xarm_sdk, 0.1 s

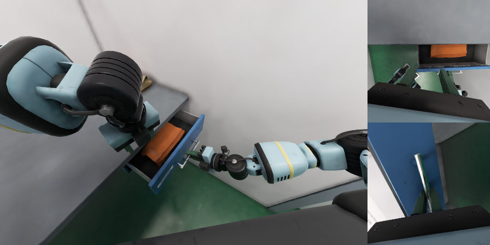R 478 -75 718, 57 70 -43, -28 -33 -90, 12. L 423 85 936, 20 10 -97, 58 -81 4, 55. Base. Head -8 48. Camera 215 -11 1235, 66 -9 -74, -14 -99 0
right.set_servo_cartesian([477.7, -74.8, 718.0, -115.4, 0.6, -39.2])
right.set_gripper_position(90)
left.set_servo_cartesian([423.1, 84.7, 936.3, 177.7, -12.7, 36.1])
left.set_gripper_position(421)
base.move(0.0, 0.0, 0.0)
head.move(-8.0, 48.0)

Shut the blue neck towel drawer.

right.set_servo_cartesian([498.7, -54.5, 720.9, -115.0, 0.4, -39.4])
right.set_gripper_position(1)
left.set_servo_cartesian([414.6, 109.6, 950.9, 178.4, -12.6, 32.2])
base.move(0.0, -0.1, 0.0)
